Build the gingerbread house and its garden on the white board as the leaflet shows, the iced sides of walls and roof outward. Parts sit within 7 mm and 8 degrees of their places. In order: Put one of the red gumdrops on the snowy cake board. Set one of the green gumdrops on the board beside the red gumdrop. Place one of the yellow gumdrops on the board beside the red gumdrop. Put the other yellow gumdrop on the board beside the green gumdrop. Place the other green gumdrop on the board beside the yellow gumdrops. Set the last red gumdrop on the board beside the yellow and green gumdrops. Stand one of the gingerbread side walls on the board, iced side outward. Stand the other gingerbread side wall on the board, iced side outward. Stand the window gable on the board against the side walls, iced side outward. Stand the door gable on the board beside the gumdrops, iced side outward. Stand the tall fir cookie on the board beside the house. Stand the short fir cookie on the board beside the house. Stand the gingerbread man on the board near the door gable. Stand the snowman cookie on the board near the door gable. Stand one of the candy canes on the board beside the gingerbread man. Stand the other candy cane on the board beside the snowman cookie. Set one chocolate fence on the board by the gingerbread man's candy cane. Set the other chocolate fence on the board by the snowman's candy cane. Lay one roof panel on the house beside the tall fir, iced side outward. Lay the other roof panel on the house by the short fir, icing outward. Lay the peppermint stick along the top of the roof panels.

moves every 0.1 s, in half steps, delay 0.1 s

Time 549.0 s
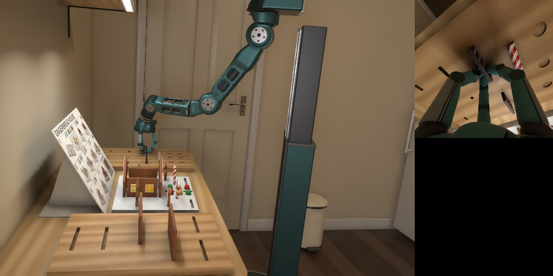C514 R433623675504600500563498422004t500493653i514508652m493504652e506557645

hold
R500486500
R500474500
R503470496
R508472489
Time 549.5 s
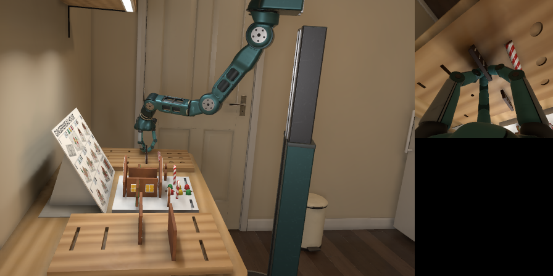C514 R433619675504600500563498422003t500494652i514508652m494504652e507558645

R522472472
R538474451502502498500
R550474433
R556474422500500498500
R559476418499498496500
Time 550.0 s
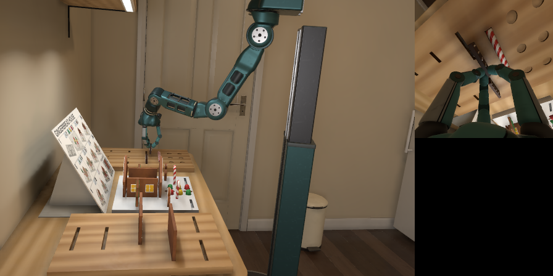C514 R443612663504600501562499422003t500494652i514508652m494504652e518564638

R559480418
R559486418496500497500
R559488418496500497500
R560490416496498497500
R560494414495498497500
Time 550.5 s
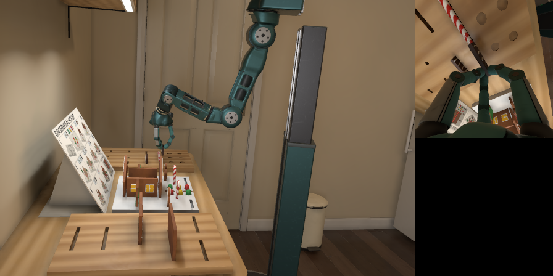C514 R459607640505600500563497422003t500494652i514508652m494504652e531568632

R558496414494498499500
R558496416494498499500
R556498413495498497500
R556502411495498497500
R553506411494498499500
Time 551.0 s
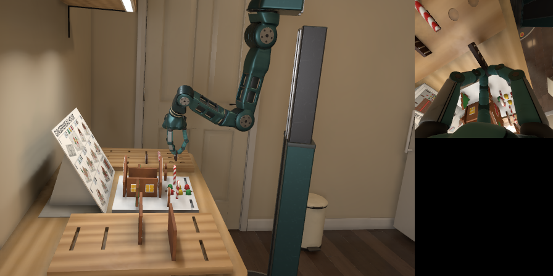C514 R475606616506600496565493424003t500494652i514508652m494504652e541570630

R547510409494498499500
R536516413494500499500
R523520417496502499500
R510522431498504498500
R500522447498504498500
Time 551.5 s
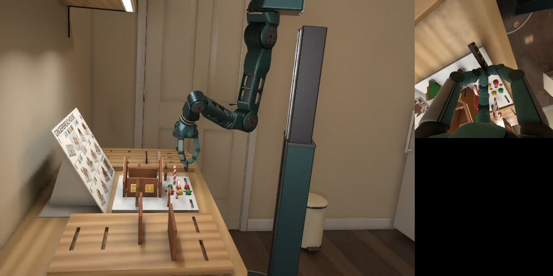C514 R486610593506600493565490424003t500494652i514508652m494504652e540569625

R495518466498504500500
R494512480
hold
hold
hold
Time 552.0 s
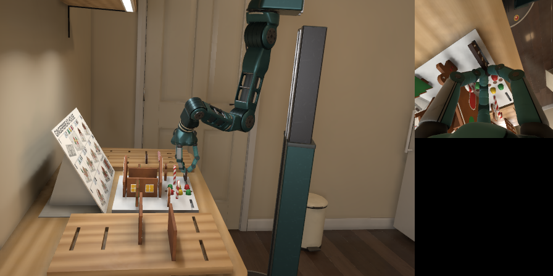C514 R485613586507599492563490423003t500494652i514508652m494504652e538569622

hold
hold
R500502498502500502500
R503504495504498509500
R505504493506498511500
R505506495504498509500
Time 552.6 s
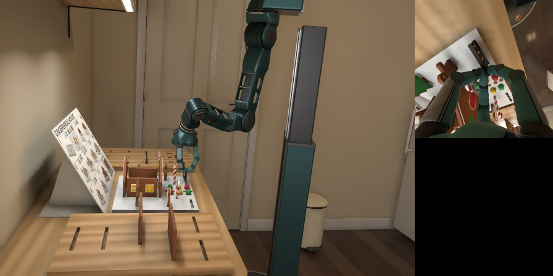C514 R485614586503600494564494423003t500494652i514508652m494504652e539569623

R503508496503500505500
R502510498
R500508502
R499506504
R500506502502500500500
